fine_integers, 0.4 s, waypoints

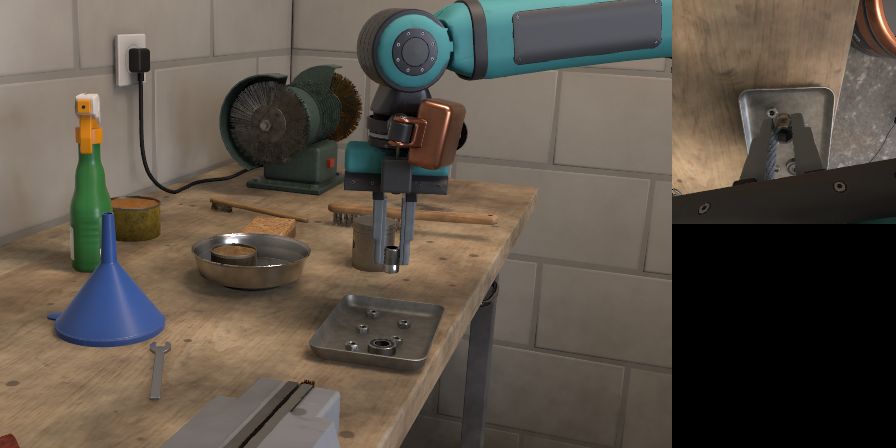R 573 315 78, -1 0 -100, -96 -28 1, 16. Camera 339 1213 345, 31 -92 -25, -94 -33 4
57335,31483,7803,25062,-18871,-65,1625

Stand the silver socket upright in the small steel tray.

55665,31405,5777,25060,-18868,-76,0
